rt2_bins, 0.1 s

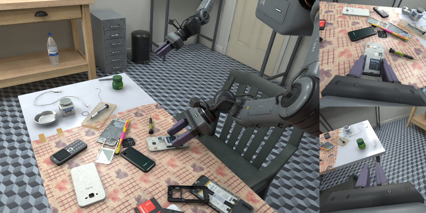R 454 -264 120, 77 29 -57, 35 -94 0, 20. L 417 255 27, 77 15 -62, 19 -98 0, 48. Base. Camera 519 882 579, -6 -83 -56, -100 4 5

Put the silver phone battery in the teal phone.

0 128 128 128 128 128 128 201 128 128 128 128 128 128 83 128 128 128
